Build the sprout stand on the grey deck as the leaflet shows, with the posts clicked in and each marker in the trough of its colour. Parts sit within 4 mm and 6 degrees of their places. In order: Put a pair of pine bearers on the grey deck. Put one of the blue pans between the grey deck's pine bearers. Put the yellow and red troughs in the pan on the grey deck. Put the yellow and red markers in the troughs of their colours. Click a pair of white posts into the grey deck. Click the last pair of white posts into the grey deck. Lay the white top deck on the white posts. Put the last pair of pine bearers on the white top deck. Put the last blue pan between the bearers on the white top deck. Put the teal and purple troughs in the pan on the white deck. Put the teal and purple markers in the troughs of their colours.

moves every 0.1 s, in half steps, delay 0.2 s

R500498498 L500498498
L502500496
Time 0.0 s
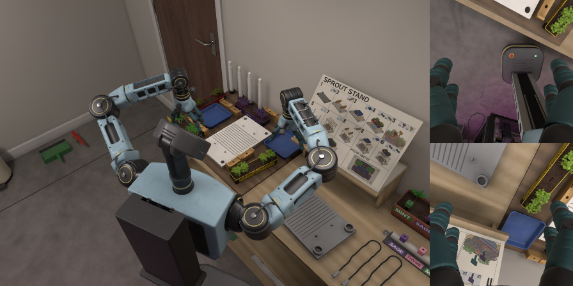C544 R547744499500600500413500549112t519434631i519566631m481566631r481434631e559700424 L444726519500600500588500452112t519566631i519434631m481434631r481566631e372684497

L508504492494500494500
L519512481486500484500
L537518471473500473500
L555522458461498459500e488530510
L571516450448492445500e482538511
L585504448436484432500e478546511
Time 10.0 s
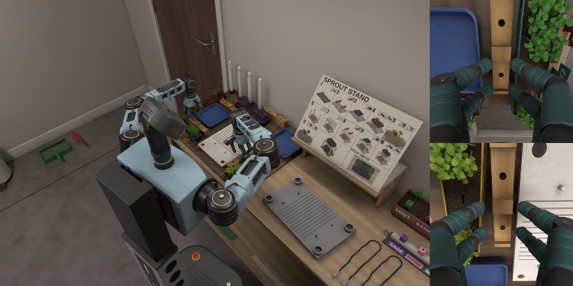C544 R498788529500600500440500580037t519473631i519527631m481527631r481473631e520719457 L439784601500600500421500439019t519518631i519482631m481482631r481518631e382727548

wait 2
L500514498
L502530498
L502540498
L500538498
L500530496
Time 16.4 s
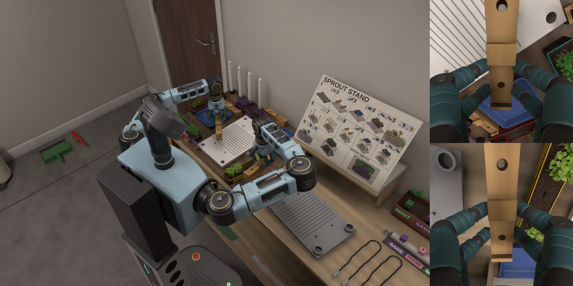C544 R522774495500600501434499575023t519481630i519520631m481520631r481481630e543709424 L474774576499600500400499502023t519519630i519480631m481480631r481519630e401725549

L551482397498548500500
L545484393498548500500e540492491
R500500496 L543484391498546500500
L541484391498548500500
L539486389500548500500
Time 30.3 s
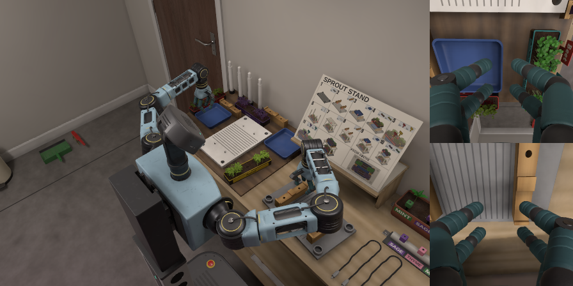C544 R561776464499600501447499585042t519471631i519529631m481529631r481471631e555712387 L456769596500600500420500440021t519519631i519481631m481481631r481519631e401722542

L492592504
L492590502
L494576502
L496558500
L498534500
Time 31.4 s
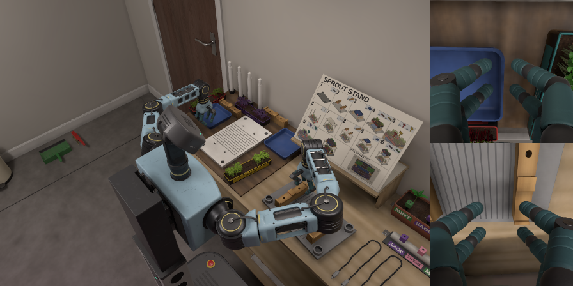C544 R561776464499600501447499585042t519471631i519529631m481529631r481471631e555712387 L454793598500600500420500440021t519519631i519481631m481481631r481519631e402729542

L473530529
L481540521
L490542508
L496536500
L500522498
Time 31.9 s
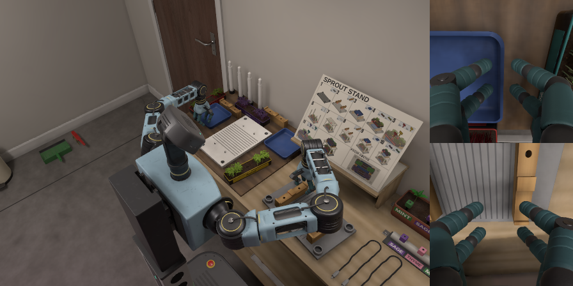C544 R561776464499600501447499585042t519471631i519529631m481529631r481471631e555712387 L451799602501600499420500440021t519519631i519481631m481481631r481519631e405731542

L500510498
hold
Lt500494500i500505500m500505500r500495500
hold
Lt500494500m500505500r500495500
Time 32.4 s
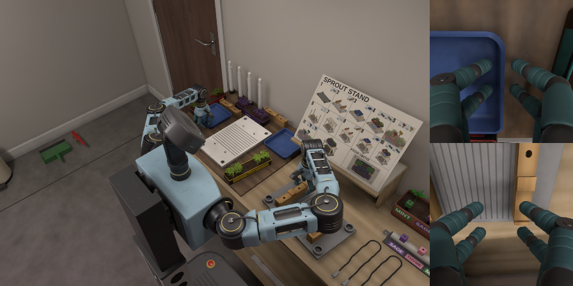C544 R561776464499600501447499585042t519471631i519529631m481529631r481471631e555712387 L450802603501600500420500440019t519518631i519482631m481482631r481518631e406732542

Lt500494500i500505500m500505500r500495500
Lt500494500i500505500m500505500r500495500
Lt500494500i500505500m500505500r500495500
Lt500495500i500505500m500505500r500495500
Lt500498500i500505500m500505500r500495500
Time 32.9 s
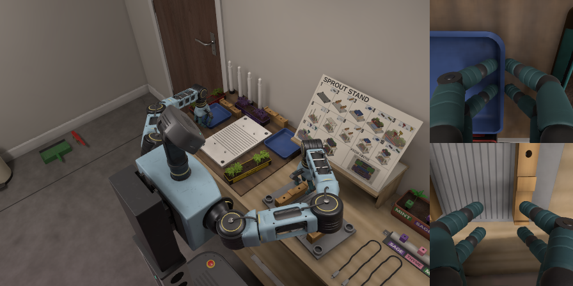C544 R561776464499600501447499585042t519471631i519529631m481529631r481471631e555712387 L450802603501600500420500440002t519508631i519490631m481490631r481510631e406732542

Lt500498499i500501499m500502499r500499499
Lt500487493i500517491m500518491r500483491
Lt500476485i500532478m500532477r500469478
Lt500471479i500540467m500540466r500461467
Lt500472480i500539468m500539468r500462468
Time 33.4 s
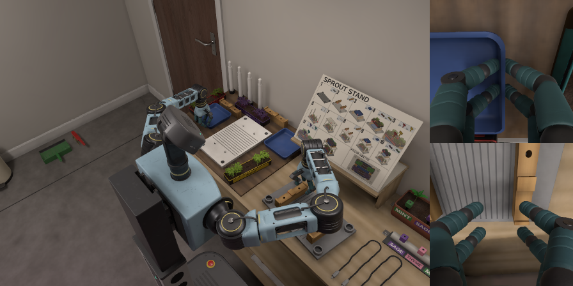C544 R561776464499600501447499585042t519471631i519529631m481529631r481471631e555712387 L450802603501600500420500440000t519506631i519492631m481493631r481507630e406732542

Lm500538469
R502496496 L500494496
R510482496 L500480496t500473481
R522464495 L500460494
R536440493 L506438484
R546424491 L515428468
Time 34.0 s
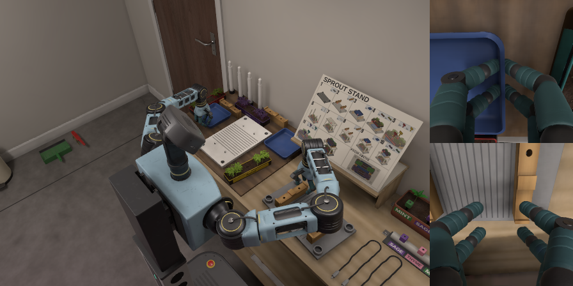C544 R563774463499600501447499585042t519471631i519529631m481529631r481471631e555711387 L451800603501600500420501440000t519505630i519492630m481494630r481506630e405731542

R552414491 L536438437e470472499
R552418491 L553458406
R544430491 L565474384498502500500
R532446493 L569480376
R518466493 L570482374498502500500
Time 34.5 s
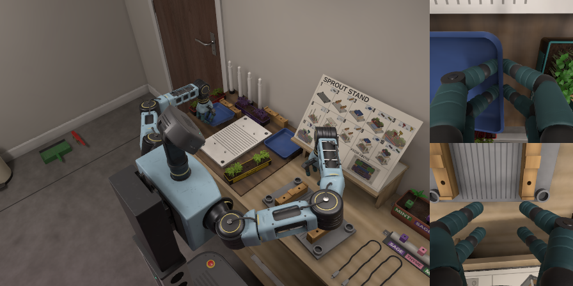C544 R573758462499600501447499585042t519471631i519529631m481529631r481471631e554706387 L458789590500600501420501440000t519504630i519492630m481494630r481506630e398727541

L570482374
L570482372498502500500
R500498498 L570482372
L570482372t500474482i500539467m500538468r500463470
L572482374500502498500
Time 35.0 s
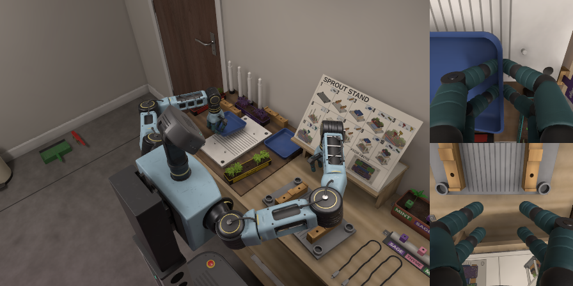C544 R575754462499600501447499585042t519471631i519529631m481529631r481471631e554705388 L473786564500600500419500441000t519504630i519492630m481494630r481506630e399727541

L572482374e560510506
L572482374500504498500e568508506
Re498492502 L570484374
L568484374
L569484376498502500500
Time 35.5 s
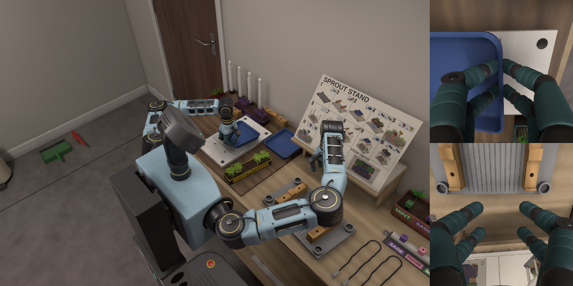C544 R575754462499600501447499585042t519471631i519529631m481529631r481471631e554705388 L488782538500600501418501443000t519504630i519492630m481494630r481506630e411729543

L569484376
L570484374
L570486374498502498500
L569486376
L569486376500502498500
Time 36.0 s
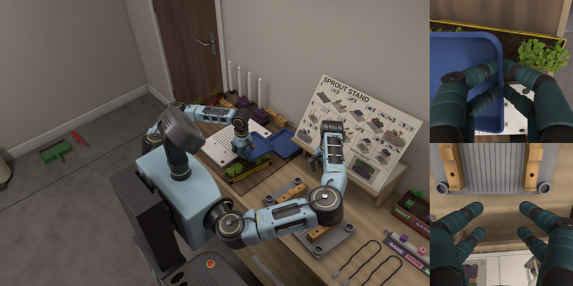C544 R575754462499600501447499585042t519471631i519529631m481529631r481471631e553704388 L502780514500600500417500444000t519504630i519492630m481494630r481506630e428732541

L569484376
L569484376500504498500e608494437
L569486376e604490429
L567486376e598490421
L567486376e596486411
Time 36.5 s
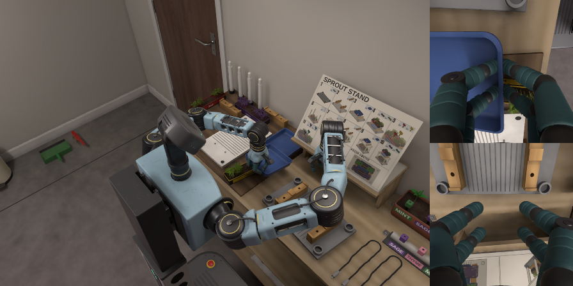C544 R575754462499600501447499585042t519471631i519529631m481529631r481471631e553704388 L518777486500600500416500445000t519504630i519492630m481494630r481506630e455733528

L567486378500502498500
L563486386
L557486396498502498500
L544490419498502498500
L532492443
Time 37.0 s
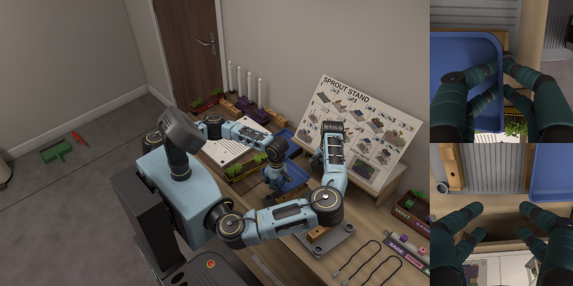C544 R575754461499600501447499585042t519471631i519529631m481529631r481471631e553704388 L532774461499600500416500446000t519504630i519492630m481494630r481506630e473730508

L517494470
hold
L500498496
hold
hold
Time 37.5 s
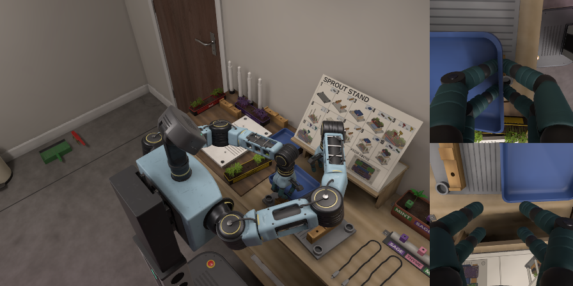C544 R575754462499600501447499585042t519471631i519529631m481529631r481471631e553704388 L537773453500600500415500447000t519504630i519492630m481494630r481506630e477728501

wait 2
L496498502
R496498502 L494500504
Lt500474483i500540466m500539467
L496500504
hold
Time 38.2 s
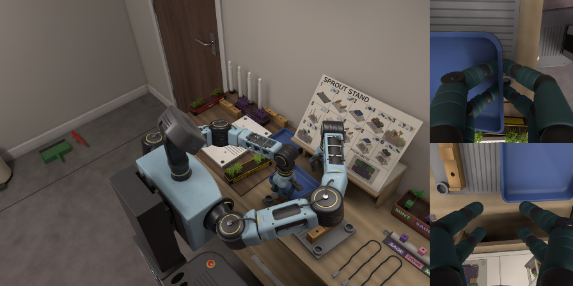C544 R575754462499600501447499585042t519471631i519529631m481529631r481471631e553704388 L536773453500600500415500447000t519504630i519492630m481494630r481506630e477729501

R496498500
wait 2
B500498500
B498490500
B496477500
L500498494502500500500 B494464499
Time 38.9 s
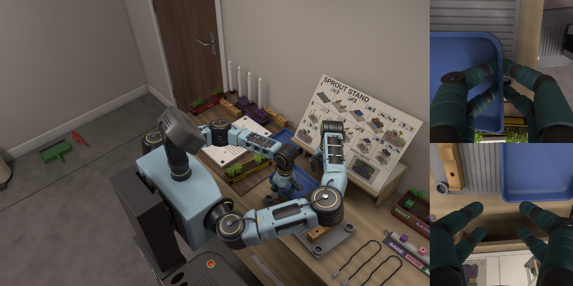C544 R575754461499600501447499585042t519471631i519529631m481529631r481471631e554704387 L537773453500600499415500447000t519504630i519492630m481494630r481506630e478729500

L502498490 B493453499
B492446499
B492443499
B492444499
B492448499
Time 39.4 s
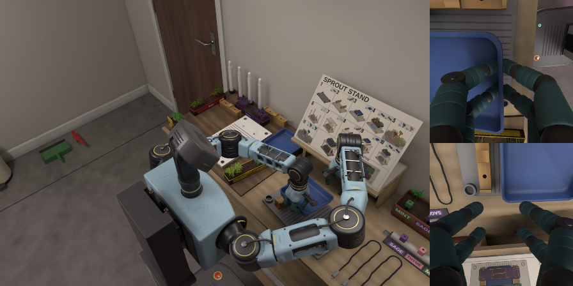C544 R586754442499600501447499585042t519471631i519529631m481529631r481471631e563704371 L547773434500600500415500447000t519504630i519492630m481494630r481506630e487729484

B493456500
B495467500
B497481499
hold
Lt500475484i500540465m500539466r500464471
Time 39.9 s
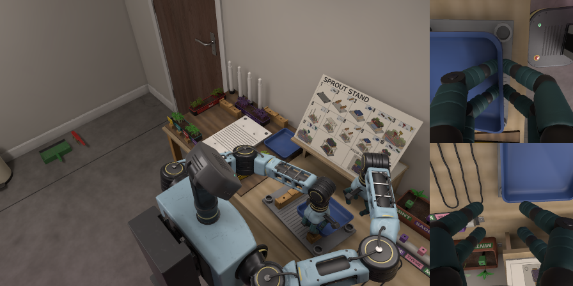C544 R598754420499600501447498585042t519471631i519529631m481529631r481471631e575704349 L559773413500600500415500447000t519504630i519492630m481494630r481506630e499729462

hold
hold
hold
hold
hold
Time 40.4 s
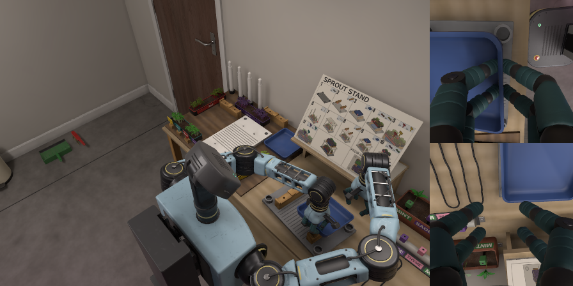C544 R598754421499600501447499585042t519471631i519529631m481529631r481471631e575704347 L559773413500600500415500447000t519504630i519492630m481494630r481506630e500729461

hold
hold
hold
hold
L487506518502500496500
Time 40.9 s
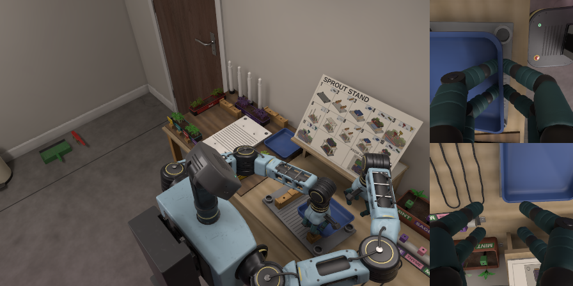C544 R598754421499600501447499585042t519471631i519529631m481529631r481471631e575704347 L559773413500600500415500447000t519504630i519492630m481494630r481506630e500729460

L471516541506502490500
L454526569510504484500
L444534586511504480500
L444542584509504482500
L452550571510504486500
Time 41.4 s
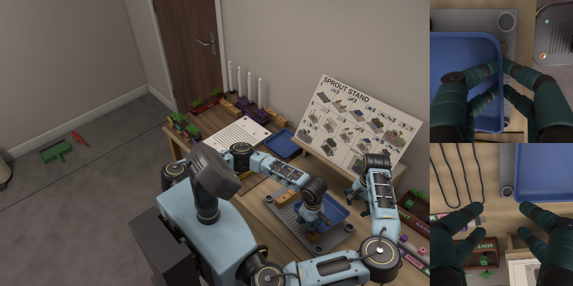C544 R598754421499600501447499585042t519471631i519529631m481529631r481471631e575704347 L554777422508600504415509449000t519504630i519492630m481494630r481506630e493732471

L465556547508504490500
L479562527
L490564512e482524509
L494564504e490522500
L496552502e496516496
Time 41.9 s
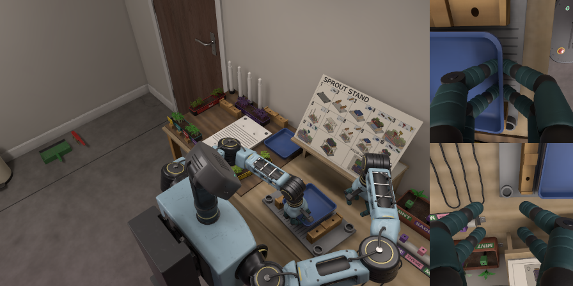C544 R598754421499600501447499585042t519471631i519529631m481529631r481471631e575704347 L547788432516598508415518451000t519504630i519492630m481494630r481506630e484736481

L496540500
L498530500
L498524498
L498516500
L498506500
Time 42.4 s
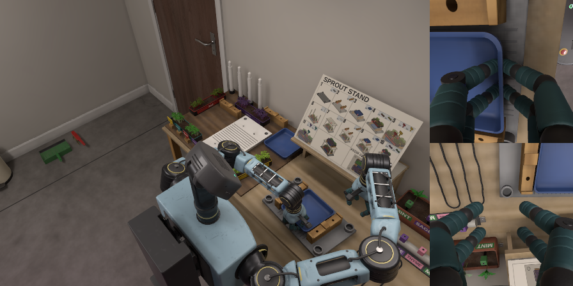C544 R598754421499600501447499585042t519471631i519529631m481529631r481471631e575703347 L547798432515598508414518451000t519504630i519492630m481494630r481506630e483740480

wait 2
Lt500487493i500524485m500523486r500480488
Lt500501500i500501500m500501500r500501500
Lt500502500i500498500m500498500r500502500
Lt500504500i500496500m500496500r500504500
Lt500510500i500491500m500491500r500509500
Lt500512501i500489500m500489500r500511501
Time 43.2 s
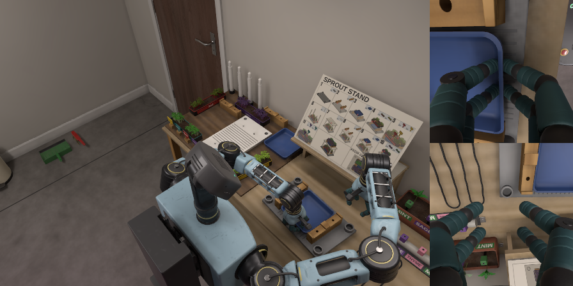C544 R598754420499600501447499585042t519471631i519529631m481529631r481471631e575704347 L547799432516598509415518451001t519507630i519490631m481491631r481508630e483741480

Lt500508501i500494500m500493500r500507501
Li500498500m500497500
Li500501500
hold
L498486500
L498464500
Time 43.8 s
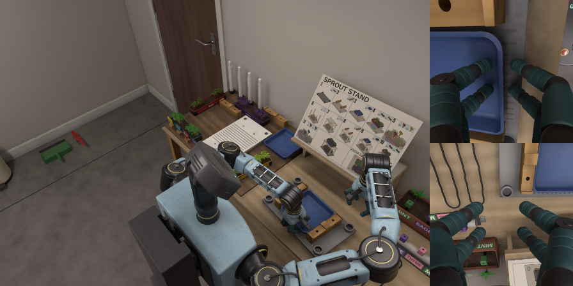C544 R598754420499600501447499585042t519471631i519529631m481529631r481471631e575704347 L547799432516598508415518451020t519518631i519482631m481482631r481518631e483741480

R486502500t500488500i500512500m500512500r500488500 L496438504500498500500t500512500i500488500m500488500r500512500
R470506503t500487500i500513500m500513500r500487500 L494416510500496500500t500524500i500476500m500476500r500524500
R444512508500502500500 L487418534498488498500i500478500r500522500
R420518512 L478436573496476494500
R400524517500504500500 L467460607496464492500e430482562
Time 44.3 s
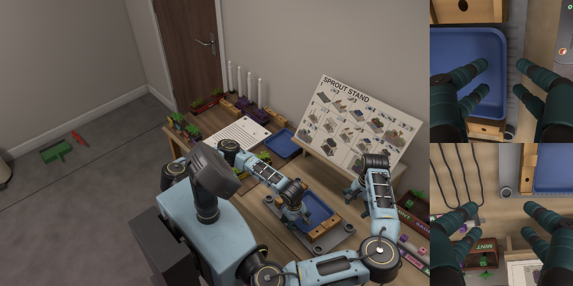C544 R595754421499600501447499585062t519461631i519538631m481538631r481462631e576704346 L547789433516598508415518450051t519535632i519468631m481467631r481532632e482737482

R388528517498504500500 L460474627496456492500e416486564
R382530517498504500500 L458480631496452492500e408486561
R380530517498504500500 L458482631496452492500
R386530515 L460482631496452492500
R394528515500504502500e495500534 L460482631496454492500
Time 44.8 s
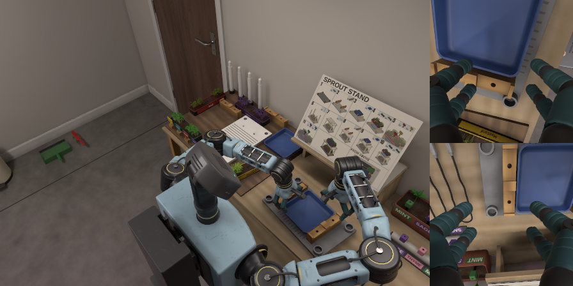C544 R577759424500600500449500586067t519459631i519541631m481541631r481458631e576705347 L541781453519598509430520431067t519542631i519458631m481458631r481541631e469734493

R410522513 L460482631496454492500
R428518510 L460482631496454492500
R452510505500502500500 L460482631496452492500
R474506501 L460482631496454492500
L462480629496454490500e436478510
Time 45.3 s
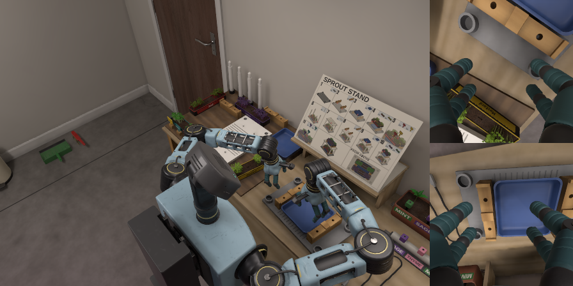C544 R556765427500600500451500587067t519459631i519542631m481541631r481458631e575704353 L533778481521597512459520411067t519542631i519458631m481458631r481542631e450732501

L460480629496456490500
L460480629494454488500
L460482631494454488500
L460482631494454488500
L460482629494454488500
